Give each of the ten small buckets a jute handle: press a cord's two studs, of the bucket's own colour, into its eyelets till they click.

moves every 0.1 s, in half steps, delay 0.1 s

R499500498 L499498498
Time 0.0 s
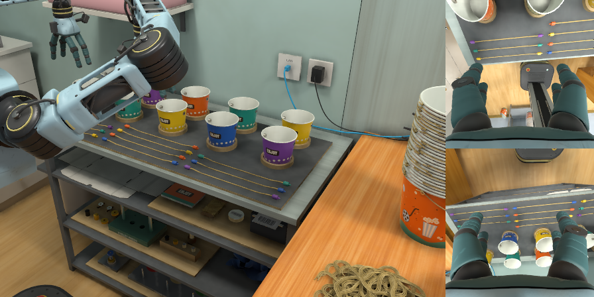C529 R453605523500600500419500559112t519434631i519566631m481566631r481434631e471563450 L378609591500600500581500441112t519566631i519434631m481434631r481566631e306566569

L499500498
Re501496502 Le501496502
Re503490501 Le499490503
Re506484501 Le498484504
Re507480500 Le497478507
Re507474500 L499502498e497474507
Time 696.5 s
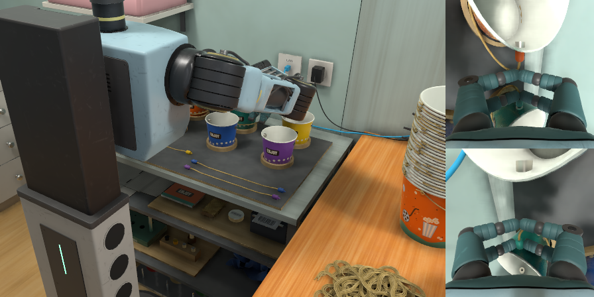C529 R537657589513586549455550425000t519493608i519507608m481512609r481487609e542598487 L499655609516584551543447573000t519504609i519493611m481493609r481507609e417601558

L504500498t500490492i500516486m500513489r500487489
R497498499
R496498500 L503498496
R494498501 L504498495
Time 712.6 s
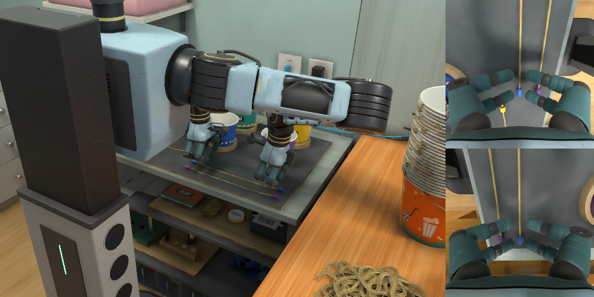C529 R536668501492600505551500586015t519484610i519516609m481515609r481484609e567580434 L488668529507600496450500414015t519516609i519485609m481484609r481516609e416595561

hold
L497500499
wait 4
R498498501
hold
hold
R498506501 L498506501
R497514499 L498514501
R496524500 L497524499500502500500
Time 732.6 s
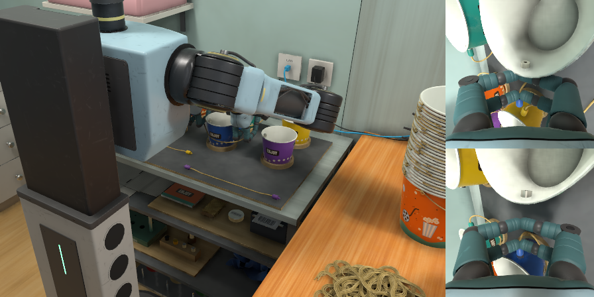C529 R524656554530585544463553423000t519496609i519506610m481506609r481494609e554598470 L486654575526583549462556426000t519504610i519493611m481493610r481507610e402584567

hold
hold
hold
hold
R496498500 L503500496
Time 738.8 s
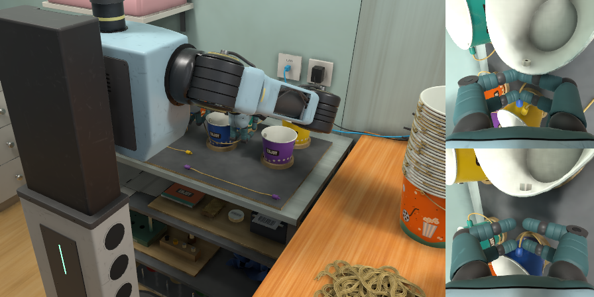C529 R522656554530585544463553423011t519486609i519513609m481513609r481487609e553599471 L485652576528583548466555424000t519504609i519493611m481493610r481507610e399583567

R499498498501502502500r500499500 L489474506481456472500
R496500500503502505500 L493478504479446468500
R492500502504502512500 L494482501476434463500
R488502504506504515500 L491484500473422458500
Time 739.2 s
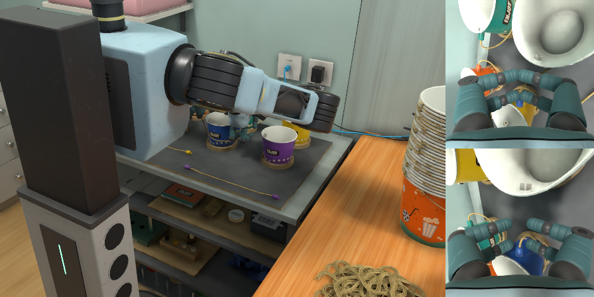C529 R522656555529585544462553424017t519483609i519517609m481517609r481483609e554599471 L483648578530584545496549413000t519504609i519493611m481493610r481507610e393585567

R487502505508504519500 L488486499469412453500
R484502504508504519500 L486486499467406450500
R484502504508504519500 L483488498466404448500
R486502503507502517500t500505500i500495500m500495500r500505500 L482490496465402446500
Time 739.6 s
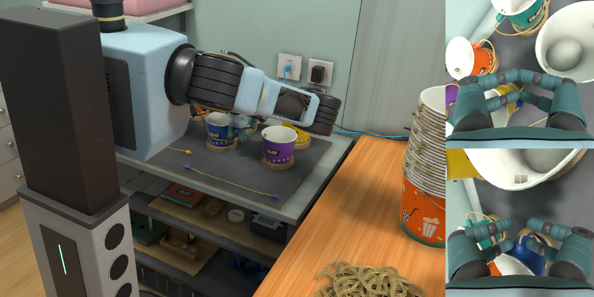C529 R520657555522586546456551426018t519483609i519517609m481517609r481483609e554600469 L482646578530584545547528416000t519504609i519493611m481493610r481507610e390589566

R490500503505502513500 L480494497466404448500e478526489
R494500501t500505500i500495500m500495500r500505500 L482496496467406450500
Rt500505500i500495500m500495500r500505500 L481500494468406451500
Rt500505500i500495500m500501500r500499500 L482504491468404451500
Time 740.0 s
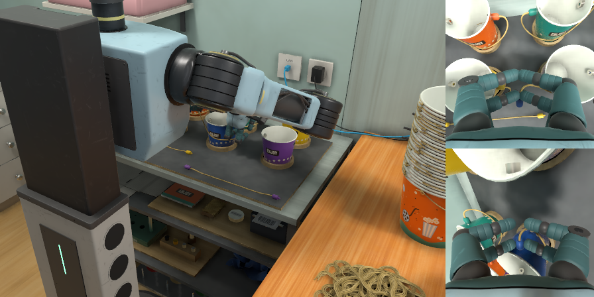C529 R518657556517586548451550428007t519489609i519512609m481513609r481487609e554601468 L479645577530584545587496450000t519504609i519493611m481493610r481507610e387594564

Rt500505500i500495500m500501500r500499500 L485508488469400449500
Rt500505499i500495500 L485512485469400451500
Rt500500499i500500499m500498499r500502499 L489516483472402451500
Rt500501498i500498497m500495497r500505497 L490516481474406455500
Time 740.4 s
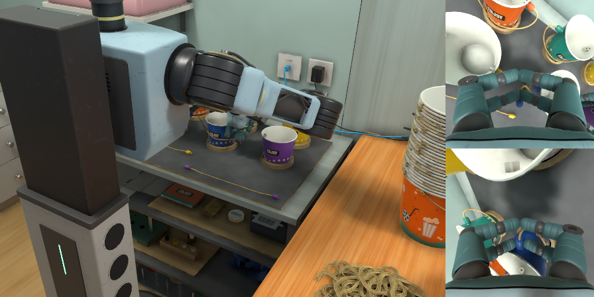C529 R518657556516586548451550428000t519494609i519507609m481514610r481486610e554601468 L476646576529584546594466504000t519504609i519493611m481493610r481507610e385600561

Rt500500499i500499498m500497498r500504498 L492518481476414458500
Rt500502499i500497498m500496498r500504498 L495518482480422463500
Rt500501500i500499500m500498499r500502499 L495518487484434470500
L496520493489446479500
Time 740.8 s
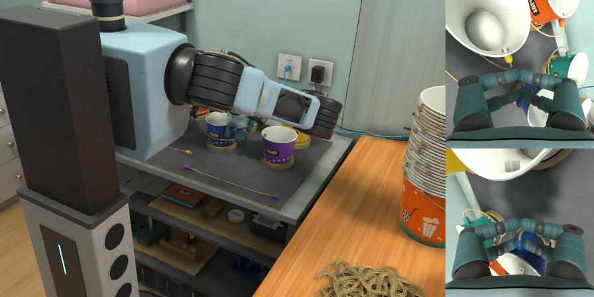C529 R518657556516586548451550428000t519494608i519507608m481512609r481488609e554601468 L475649573525584548572450549000t519504609i519493611m481493610r481507610e386607558

L502524499492456484500
Rt500500499i500499499 L504526507494464489500
L509524513496472493500
L511520517498482496500
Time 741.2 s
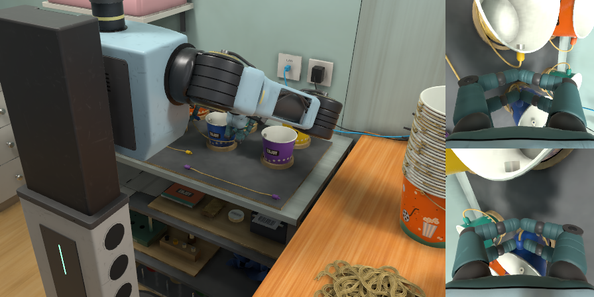C529 R518657556516586548451550428000t519494608i519507608m481512609r481488609e554601468 L475653573521584550553448567000t519504609i519493611m481493610r481507610e389611555

L516514521
L517508525
L517504525
L515502519
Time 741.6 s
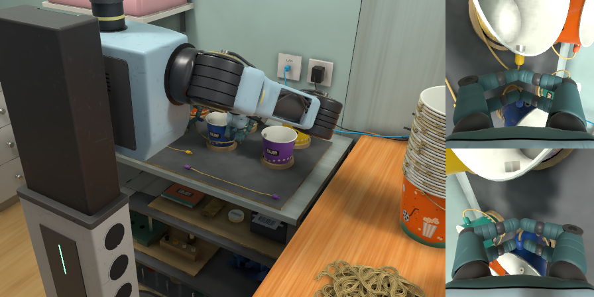C529 R518657556516586548451550428000t519493608i519507608m481512609r481488609e554601468 L478655577519584550548448570000t519504609i519493611m481493610r481507610e392611555

L509500513
hold
hold
hold
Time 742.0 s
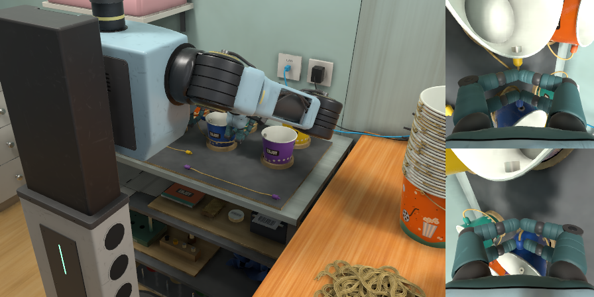C529 R518657556516586548451550428000t519493608i519507608m481512609r481488609e554601468 L480655579519584550548448570000t519504609i519493611m481493610r481507610e393611556

hold
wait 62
L503500501499502498500
L505500504499504498500
hold
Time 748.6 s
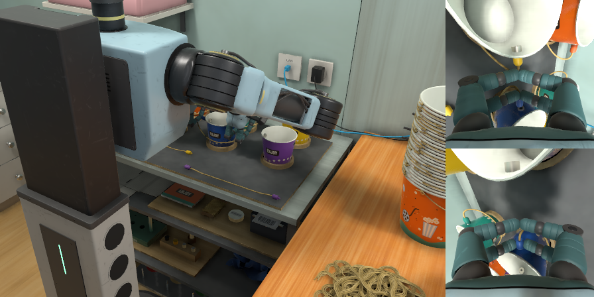C529 R518657556516586548451550428000t519493608i519507608m481512609r481488609e554601468 L480655579519584550548447570000t519504609i519493611m481493610r481507610e393611556

hold
hold
hold
L501498497
L503498496
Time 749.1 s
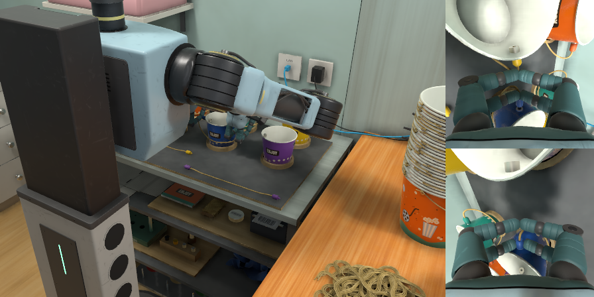C529 R518657556516586548451550428000t519493608i519507608m481512609r481488609e554601468 L480655580520584550549447569000t519504609i519493611m481493610r481507610e393611556

L504498495
L506500495
L506500495
L506500495
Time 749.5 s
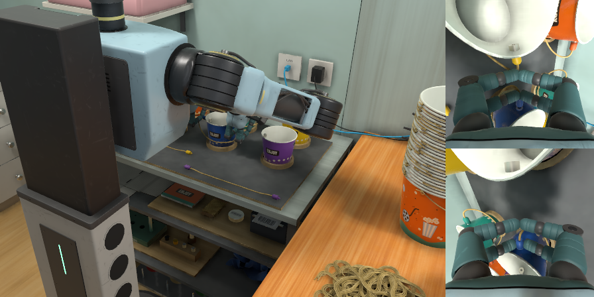C529 R518657556516586548451550428000t519493608i519507608m481512609r481488609e554601468 L481655580520584550549447570000t519504609i519493611m481493610r481507610e394611556

hold
hold
hold
hold
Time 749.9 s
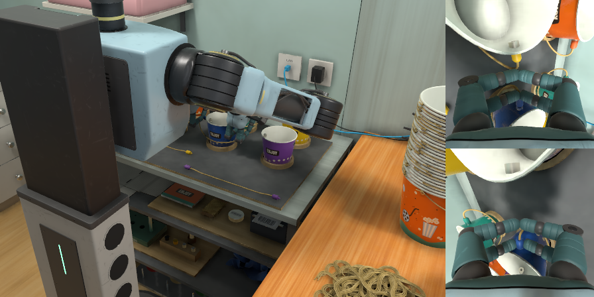C529 R518657556516586548451550428000t519493608i519507608m481512609r481488609e554601468 L482655579520584549549447570000t519504609i519493611m481493610r481507610e394611556

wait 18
L501498497500502500500t500495497i500508494m500506495r500493495
Lt500493495i500512490m500510492r500489492
L503498496t500490492i500516486m500514488r500486488
R496500500
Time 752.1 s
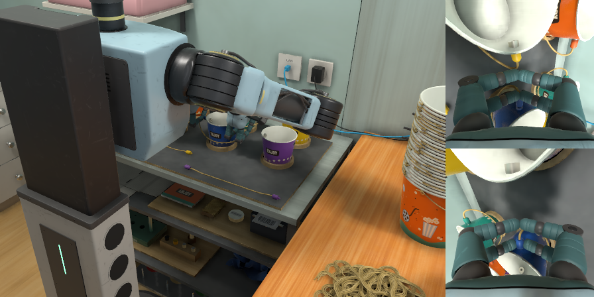C529 R518657556516586548451550428000t519493608i519507608m481512609r481488609e554601468 L482655579521585549550448569000t519503609i519493610m481494609r481506609e394611556

L504498495
R494500501 L503498494
hold
R494498501 L505500493
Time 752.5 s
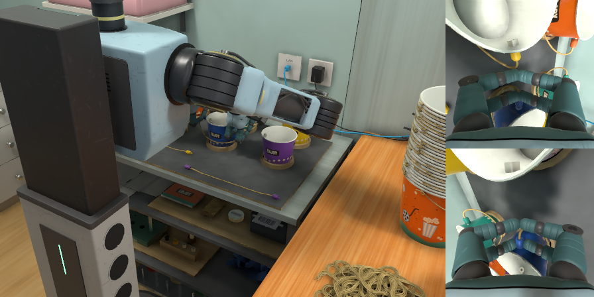C529 R518657556516586548451550428000t519493608i519507608m481512609r481488609e554601468 L482655579521585549550448569000t519503609i519493610m481494609r481505609e394611556

R494498501
hold
hold
hold
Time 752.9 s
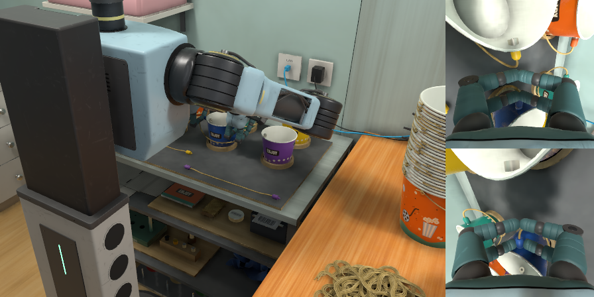C529 R518657556516586548451550428000t519493608i519507608m481512609r481488609e554601468 L482655579521585549550448569000t519503609i519493610m481494609r481505609e395611556

hold
hold
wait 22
R492500502 L505498493
L507498492500498500500
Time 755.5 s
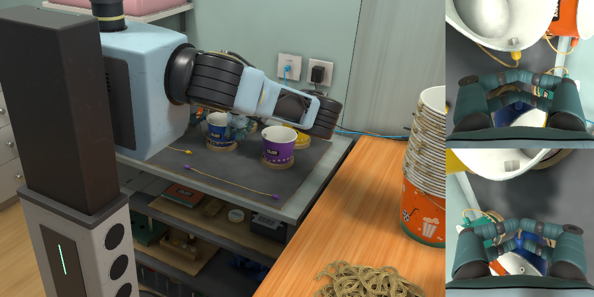C529 R518657556516586548451550428000t519493608i519507608m481512609r481488609e554601468 L482655579521585549550448569000t519503609i519493610m481494609r481505609e395611556

L508498489
R490498503 L510498488
R488498504 L511500487500498500500
R487498505t500501500 L513500486
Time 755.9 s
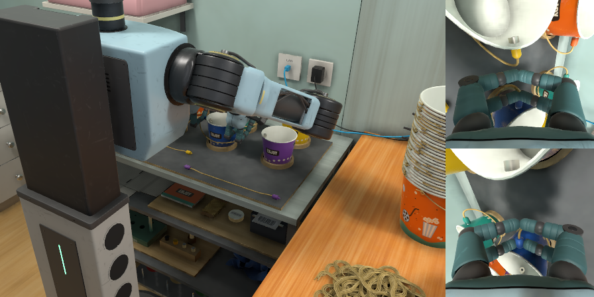C529 R518657556516586548451550428000t519493608i519507608m481512609r481488609e554601469 L483655578520585549549448570000t519503609i519493610m481494609r481505609e395611555

R485498506t500504497i500495496m500493495r500507495 L516500487e516496505
R483498507t500507495i500490492m500488491r500512491e493496517 L517498484e518490509
R483498507t500508494i500488491m500486490r500514490 L516498487e515486512
R480498506t500507495i500489492m500487491 Le516486510
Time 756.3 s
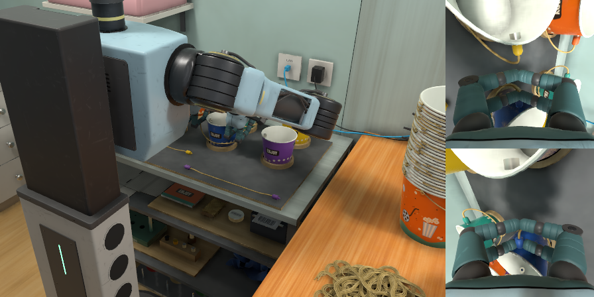C529 R518657557516586548451550429000t519495607i519506607m481511608r481488608e554601469 L483656578520585549549448570000t519503609i519493610m481494609r481505609e396611556

hold
hold
hold
hold
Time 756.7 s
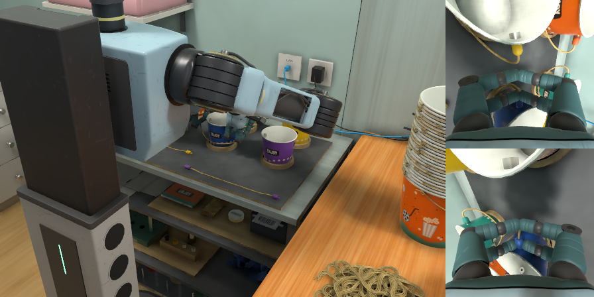C529 R518658557516586548450549429000t519495607i519505607m481510608r481488608e554600469 L483656578520585549549448570000t519503609i519493610m481494609r481505609e396609557

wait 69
R485496506t500505496i500491493m500489492r500512492 L512496489t500493494i500514488m500512490r500489490
R488498504t500499499i500498497m500495496r500506496 L507498492t500500497i500506493m500505495r500496495
R492498502t500491501i500507501m500503500r500498500 L504498495t500509500i500496498m500495499r500506499
R496498497499500498500t500489502i500511502m500506501r500495501 L501498497t500512500i500491499m500491500r500510500
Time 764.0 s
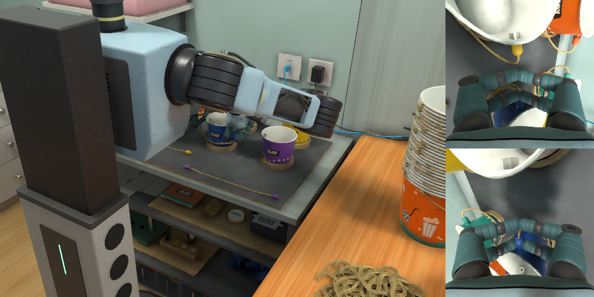C529 R518658557516586549450549429000t519493607i519506607m481511608r481488608e554600469 L483656578520585549549448570000t519505608i519494609m481493609r481506609e396609557

R503494494500500496500t500491502m500506502r500495502 L496494497501498497500t500509501m500491500r500510500
R513488486499502489500m500506502r500495502 L493490499500498496500m500493501r500508501
R518474479500502482500m500503501 L489480497499498489500m500497500r500503500
R521458471499500476500m500501500r500499500 L488468490497500486500r500500501
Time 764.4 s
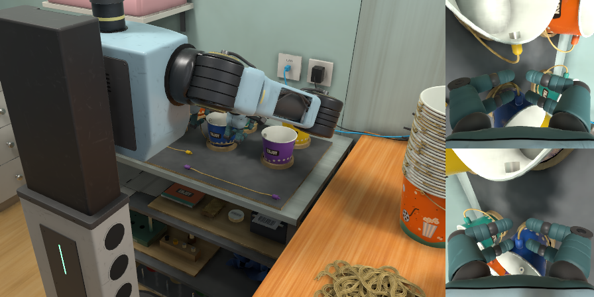C529 R519656555519585548452551429016t519483609i519516609m481518609r481482609e555600468 L483654578522584549547447570014t519515609i519485609m481483609r481517609e395609557

R519448463497496477500i500501500r500501500 L483460484497504486500m500501500r500499500
R519444458494488480500i500499500m500499500 L476452481498512492500r500499500
R517442450484464479500t500502499i500497498m500497498r500504498 L465448476501536511500
R511444444473436474500t500501500i500499500m500499500r500501500 L452444473504564529500
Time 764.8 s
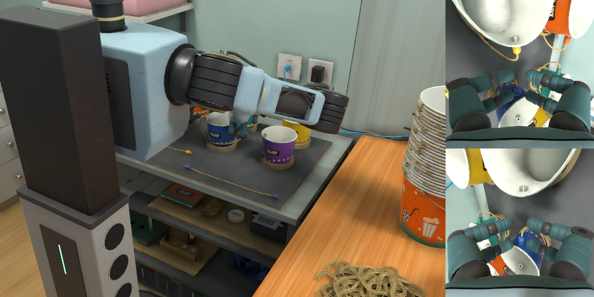C529 R522648549526584548463554425016t519483609i519516609m481517609r481483609e558595466 L480648575529584547549445568014t519515609i519485609m481484609r481516609e388606558

R499454446464412469500t500503499i500497499m500496499r500504498 L443454473507586544500
R482468453461402469500t500500501i500501501m500499501r500500501 L435466475508596550500
R460482467461400469500 L429482481508598550500
R440492480464402469500m500501501r500499501e494468537 L423494486509598547500
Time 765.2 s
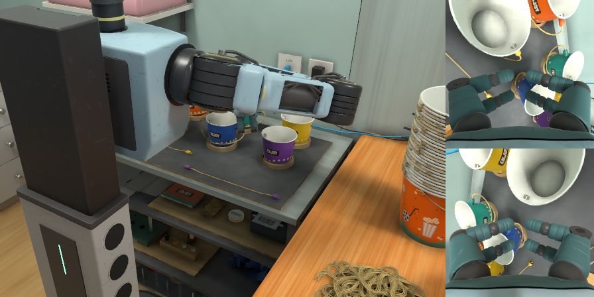C529 R522642542520588543506543410013t519485609i519515608m481515609r481485609e561589462 L472642571528588538581457539014t519515609i519485609m481484609r481516609e382600561

R420500490465402471500e481472562 L417500492508598545500
R406504497467402472500 L410504497508598541500
R398506504469402476500t500500499 L407506499507598539500
R394508508470402477500 L408510501506600537500
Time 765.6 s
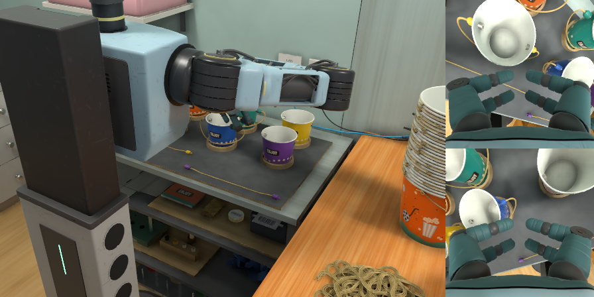C529 R509642541514593534558521421015t519484610i519516609m481515609r481485609e560584470 L459642570524593529597478488014t519515609i519485609m481484609r481516609e371592560

R397510514474400480500 L412512505504600534500
R399514515475398482500 L413514507503602532500
R403518517476392485500 L413518512502608530500
R401524518476386488500 L410522513501614529500
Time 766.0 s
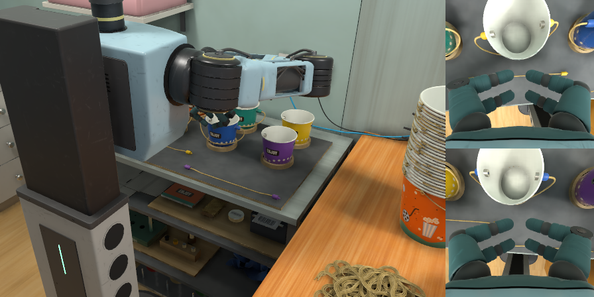C529 R491645543508597525595501468015t519484609i519516609m481515609r481485609e549582486 L443645571519597518574498433014t519515609i519485609m481484609r481516609e357584554

R399530519477382490500 L406530515501618527500
R399534519480380492500 L403534517499620523500
R405538516484382495500 L406538515497618520500
R415540511486390499500 L413540514497612515500
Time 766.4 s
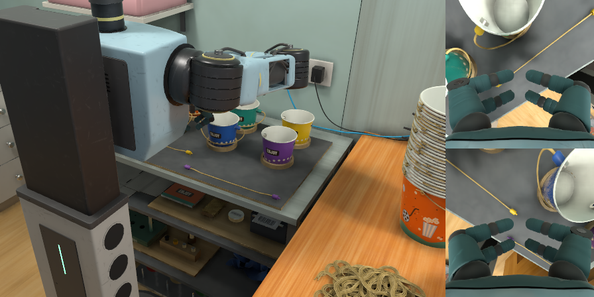C529 R475650546500599514595495532015t519484609i519516609m481515609r481485609e538583496 L428650574514599507519504402014t519515609i519485609m481484609r481516609e349580548

R433542506488404499500 L432542509497596511500
R454544502492420502500 L450542504497580508500
R475544504496438502500 L472544503497564506500
R492548506496452502500 L489546506498550505500
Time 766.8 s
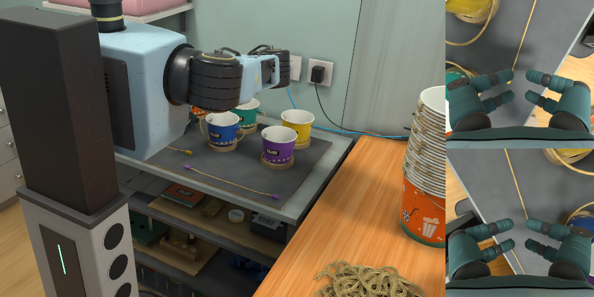C529 R466657547495600507569498572015t519484609i519516609m481515609r481485609e530586500 L419657575510599499471502404014t519515609i519485609m481484609r481516609e346579546

R504550512498462501500 L504550512497540504500
R511550517498468501500 L513550516499532503500
R514546518499476503500 L514546518499524503500e528520524
R513538516500482500500 L513536516501516502500
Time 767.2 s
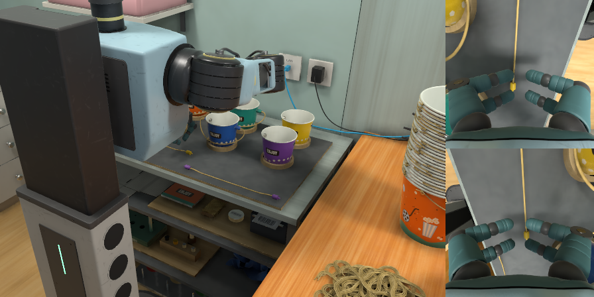C529 R467665550493600504554500584015t519484609i519516609m481515609r481485609e527589500 L419665577508600495453500412014t519515609i519485609m481484609r481516609e350583549

L508522511500510500500
R505510504
hold
hold
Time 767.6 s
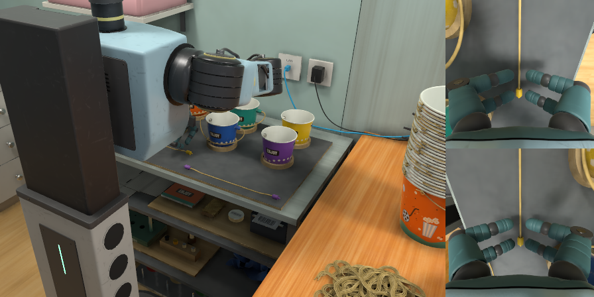C529 R468668551493600504550500586015t519484609i519516609m481515609r481485609e526590500 L420668579508600495449499414014t519515609i519485609m481484609r481516609e353584551

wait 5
L501498497
hold
hold
R501506497 L501506497
R501514497 L501514497
R501524497501500502500 L501524497
R501530497501502502500 L502528499502498499500
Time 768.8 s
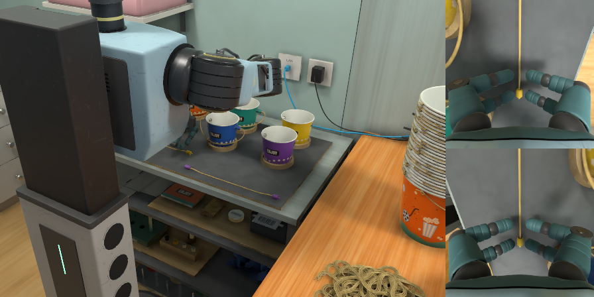C529 R468669551493600504551500586015t519484609i519516609m481515609r481485609e526591500 L420669579508600495449500414014t519515609i519485609m481484609r481516609e353585551

R501530497 L502528499
R501526497 L501524497
hold
hold
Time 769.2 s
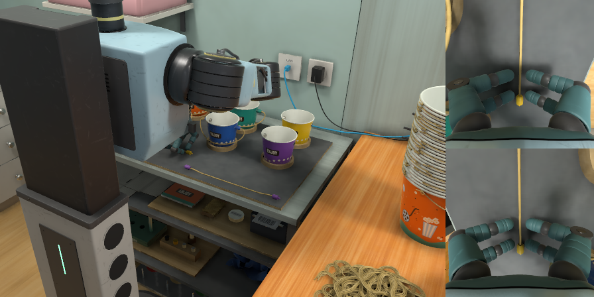C529 R468674551493600504551500586015t519484609i519516609m481515609r481485609e525593500 L421674579508600496450500413014t519515609i519485609m481484609r481516609e354586552

L501502497
Rt500505500i500495500m500495500r500505500 Lt500495500i500505500m500505500r500495500
hold
Rt500505500i500495500 Lt500495500i500505500m500505500
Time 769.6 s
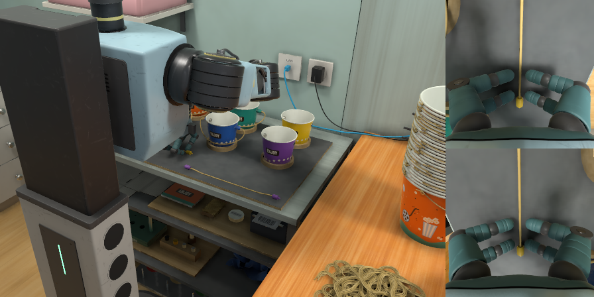C529 R468674551493600505551500586013t519486609i519515609m481515609r481485609e525593500 L421674579508600496450501413012t519514609i519485609m481485609r481515609e354586552

Rt500505500i500495500m500496500r500504500 Lt500495500i500505500m500505500r500495500
Rt500505500i500495500m500496500r500504500 Lt500495500i500505500m500505500
Rt500505500i500495500m500496501r500504501 Lt500495500i500505500m500504501r500496501
Rt500505500i500495500m500496501r500504501 Lt500495500i500505500m500504501r500496501
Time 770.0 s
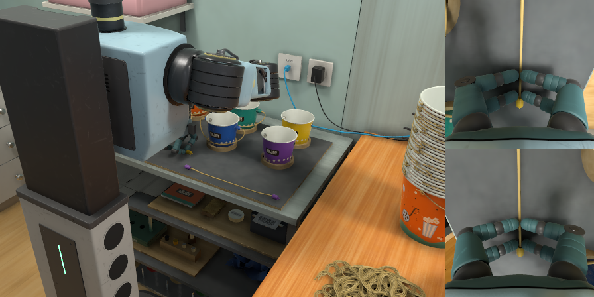C529 R468674551493600505551500586000t519493609i519508609m481509608r481491608e525594500 L421674579508600496450501413000t519507609i519492609m481492608r481509608e354586552

Rt500505500i500495500m500496501r500504501 Lt500495500i500505500m500505501r500496501
Rt500505499i500494499m500499500r500505500 Lt500495499i500506499m500505500r500495500
Rt500505499i500493498m500500499r500501500 Li500507498m500500499r500494499
Rt500503497i500496496m500497498r500503498 Lt500497497i500505496m500503497r500496497
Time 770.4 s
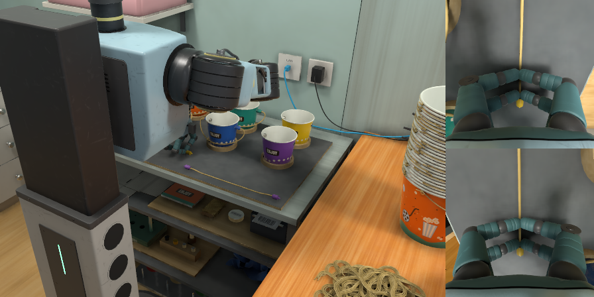C529 R468674551493600505551500586000t519496611i519507612m481508610r481493610e525593500 L421674579508600496450501413000t519504611i519493612m481493610r481508610e354586552

Rt500504496i500493494m500494497r500505497 Lt500495496i500507494m500506496r500495496
hold
Lt500495496
hold
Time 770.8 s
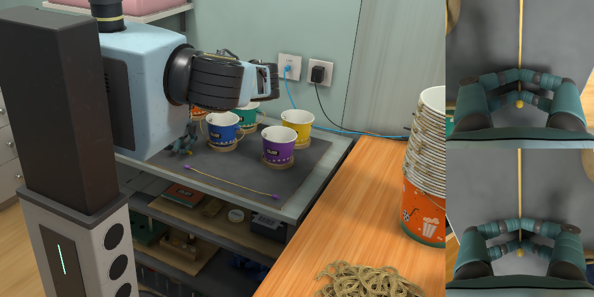C529 R468674551493600505551500586000t519496610i519507611m481508609r481493609e525594500 L421674579508600496450501413000t519504611i519493611m481493609r481507609e354586552

R500496496 L500496496
R499488494 L498488492
R496478493 L497478490
R494468489i500494496m500496498r500503498 L495466487t500496497i500506496m500504498r500496498
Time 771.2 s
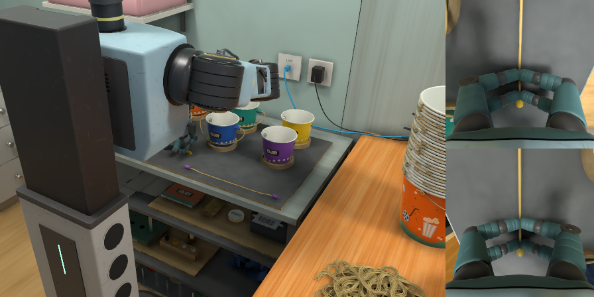C529 R468674551493600504551500586000t519496610i519507611m481507609r481493609e525593500 L421674579508600496450500413000t519504610i519493611m481493609r481507609e354586552

R491458487t500503498i500495496 L493458483i500505496
R489452483 L494452480
R489452483498498501500 L494452480
R490458485t500504497i500494496 L495458482i500506496
